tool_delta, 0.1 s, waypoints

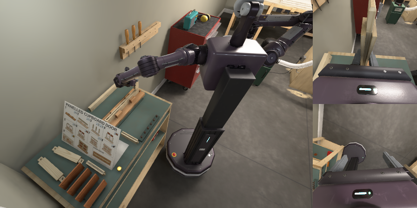R 729 721 1188, 0 100 0, 100 0 0, 110. L -123 856 968, 42 53 73, 86 0 -50, 22. Base. Camera 1050, 4 76 64, 100 -5 0

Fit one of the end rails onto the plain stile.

R501500501 L483500511500500500478 B500500500
